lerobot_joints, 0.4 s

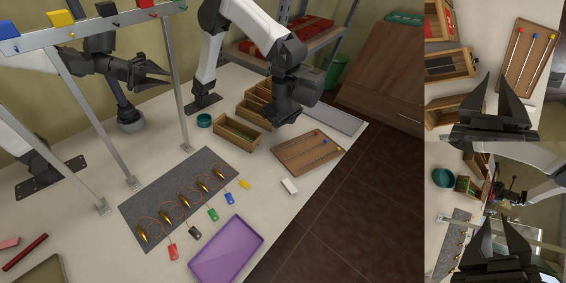R joints 93 -10 128 -5 136 91, 131 130 997, 69 67 -27, 0 38 93, 24. L joints -4 16 96 64 103 -103, 423 407 872, 5 24 -97, 99 -16 1, 24. Camera 650 -97 1301, -54 41 -74, 62 78 -2
{"right_j1.pos": 92.8, "right_j2.pos": -9.9, "right_j3.pos": 127.7, "right_j4.pos": -4.6, "right_j5.pos": 136.1, "right_j6.pos": 91.4, "right_grip.pos": 33, "left_j1.pos": -4.0, "left_j2.pos": 16.4, "left_j3.pos": 96.0, "left_j4.pos": 63.7, "left_j5.pos": 103.5, "left_j6.pos": -103.4, "left_grip.pos": 32}

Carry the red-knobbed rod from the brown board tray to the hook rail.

{"right_j1.pos": 92.8, "right_j2.pos": -9.9, "right_j3.pos": 127.7, "right_j4.pos": -4.6, "right_j5.pos": 136.1, "right_j6.pos": 91.4, "right_grip.pos": 33, "left_j1.pos": -2.8, "left_j2.pos": 25.1, "left_j3.pos": 91.5, "left_j4.pos": 59.5, "left_j5.pos": 105.9, "left_j6.pos": -106.0, "left_grip.pos": 32}
